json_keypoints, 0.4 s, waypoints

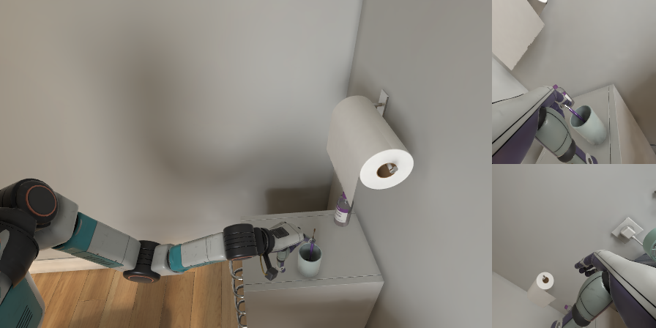R 616 -135 995, 7 100 6, 100 -7 -4, 93, tips 15 -10 122, 21 103 119, 4 105 123, -13 105 119, -28 102 98. L 648 249 726, 30 10 -95, -81 -50 -30, 64, tips 16 9 122, 16 -103 119, 7 -36 87, -8 -31 78, -18 -32 71. Camera 518 -248 1461, 1 77 -63, 100 -5 -5
{"right": {"points": [608.1, -254.7, 987.8, 560.1, -131.4, 997.7, 672.8, -139.0, 993.2], "thumb": [14.8, -9.7, 122.0], "index": [21.3, 103.4, 119.1], "middle": [3.9, 105.1, 122.9], "ring": [-12.6, 105.4, 119.5], "little": [-28.3, 101.5, 98.4]}, "left": {"points": [613.0, 236.8, 839.9, 614.6, 227.9, 713.1, 682.2, 270.0, 738.6], "thumb": [15.7, 9.1, 122.1], "index": [15.7, -102.9, 118.7], "middle": [6.7, -36.1, 86.7], "ring": [-8.4, -31.5, 78.1], "little": [-18.1, -32.1, 70.6]}}

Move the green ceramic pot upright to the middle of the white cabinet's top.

{"right": {"points": [608.1, -254.4, 987.6, 560.2, -131.2, 997.6, 672.9, -138.8, 992.9]}, "left": {"points": [579.2, 256.5, 820.2, 608.3, 219.8, 702.0, 655.5, 286.3, 723.0], "thumb": [15.8, 9.9, 121.9], "index": [16.0, -103.5, 118.1], "middle": [6.7, -36.4, 86.3], "ring": [-8.4, -31.5, 77.1], "little": [-18.3, -32.5, 70.2]}}
